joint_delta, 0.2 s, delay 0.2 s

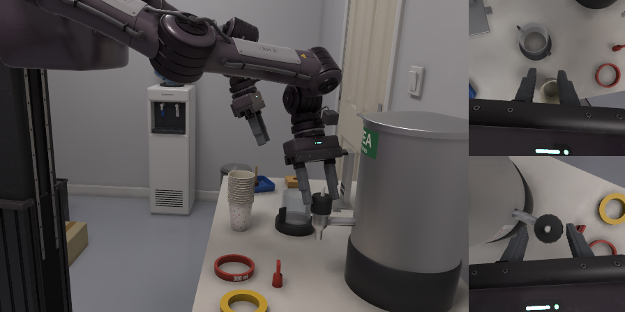R joints 63 -4 -64 40 -84 -63 2, 598 -52 187, 24 -35 -91, -83 -56 -1, 56. L joints 57 55 -71 121 -73 -39 -45, 459 169 249, 41 -7 -91, -16 -99 0, 30. Torso joints 901. Base. Camera 528 -835 475, -14 96 -26, 99 15 3

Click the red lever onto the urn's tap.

R370497761605491237338500 L500500500500501500499500 B500500500
